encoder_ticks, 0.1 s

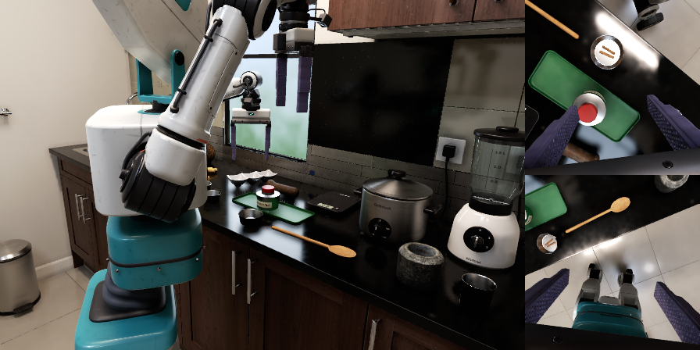R joints 154 -5 -119 59 -21 103 -126, 371 30 432, 0 0 -100, 0 -100 0, 128. L joints 113 76 -89 111 -76 110 -67, 371 384 217, 0 0 -100, -97 24 0, 103. Torso joints 391. Base. Camera 45 -776 511, 29 91 -29, 95 -30 2
3798,1997,691,2721,1808,3216,612,128,3334,2916,1031,3312,1181,3295,1289,103,391,0,0,2048

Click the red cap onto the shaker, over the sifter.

done
